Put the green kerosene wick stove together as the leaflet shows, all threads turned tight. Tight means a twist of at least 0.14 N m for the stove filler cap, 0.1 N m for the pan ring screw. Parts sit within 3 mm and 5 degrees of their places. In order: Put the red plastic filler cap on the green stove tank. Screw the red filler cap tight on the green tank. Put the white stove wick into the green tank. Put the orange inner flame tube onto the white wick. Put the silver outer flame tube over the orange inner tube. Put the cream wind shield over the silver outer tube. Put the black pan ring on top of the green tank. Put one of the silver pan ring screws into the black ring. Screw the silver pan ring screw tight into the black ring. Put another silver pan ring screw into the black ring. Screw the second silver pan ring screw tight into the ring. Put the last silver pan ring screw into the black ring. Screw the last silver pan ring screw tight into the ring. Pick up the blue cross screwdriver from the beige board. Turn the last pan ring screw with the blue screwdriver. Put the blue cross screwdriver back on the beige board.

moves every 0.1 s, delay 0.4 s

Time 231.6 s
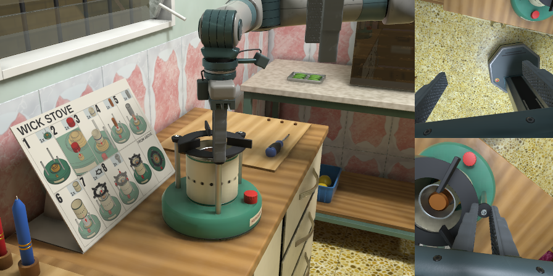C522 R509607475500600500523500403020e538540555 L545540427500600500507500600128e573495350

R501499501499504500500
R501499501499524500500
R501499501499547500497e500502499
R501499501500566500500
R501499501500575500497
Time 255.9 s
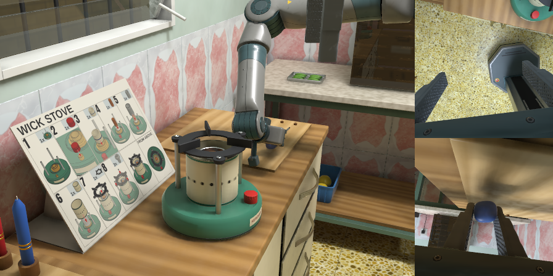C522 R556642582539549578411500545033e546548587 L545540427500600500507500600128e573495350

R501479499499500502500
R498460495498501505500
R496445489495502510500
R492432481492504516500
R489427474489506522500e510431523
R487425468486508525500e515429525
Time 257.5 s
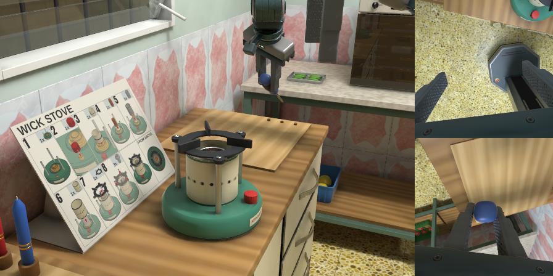C522 R544587556507588547433469568033e559498603 L545540427500600500507500600128e573495350

R474459439474514522500
R473464436474513521500
R473468436473513520500
R476480442476511517500
R481493452479509514500e491507491
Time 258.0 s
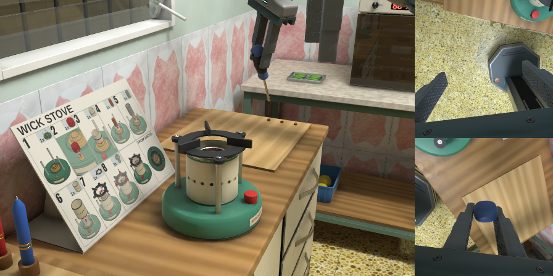C522 R533567533479596517460476588033e564487603 L545540427500600500507500600128e573495350

R488508468486506509500
R494516483
R498515493
hold
hold
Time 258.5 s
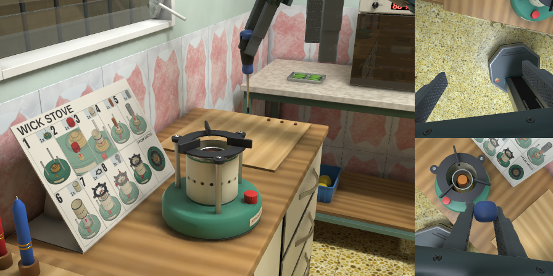C522 R524559513460591495476495597033e562487600 L545540427500600500507500600128e573495350

hold
R502500501
hold
hold
R501503501499500501500
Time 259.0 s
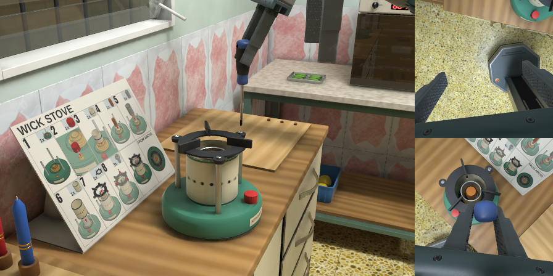C522 R522564510457590492478499598033e560490599 L545540427500600500507500600128e573495350

R501506501
R501509501
R502509501
R502509501
R502507501
R501505501
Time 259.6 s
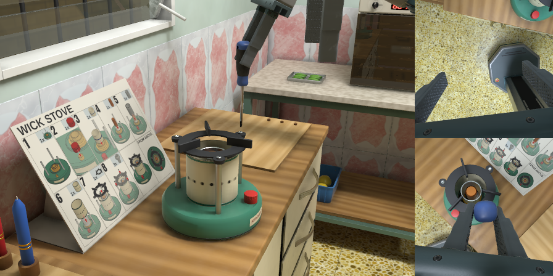C522 R522565510457590491478499598033e560491599 L545540427500600500507500600128e573495350

R502502501500501500500
R501502501500504500500
R501502501500509499500
R501502501500514499500
R501502501500518499500
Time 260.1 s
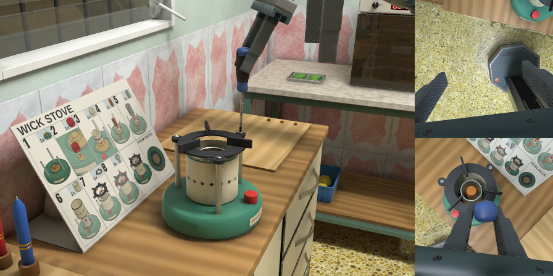C522 R522568510456589491478499598033e559493599 L545540427500600500507500600128e573495350

R501502501500521500500
R502501502500522500500e493490475
R502501502500523500500
R502501502500523500500
R501501502500524499500
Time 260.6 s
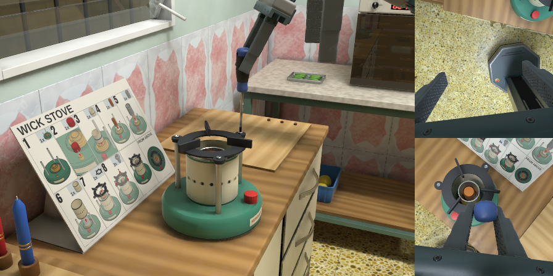C522 R522568510456590497492500600033e557491594 L545540427500600500507500600128e573495350

R501501502500524499500
R501501502500524499500
R502501502500523500500
R502501502500518500500
hold
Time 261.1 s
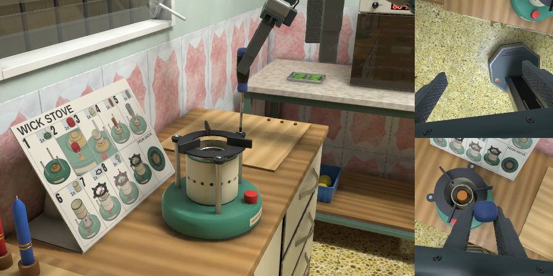C522 R522568510457590510522499598033e554487585 L545540427500600500507500600128e573495350

hold
hold
hold
hold
R502500502500497500500
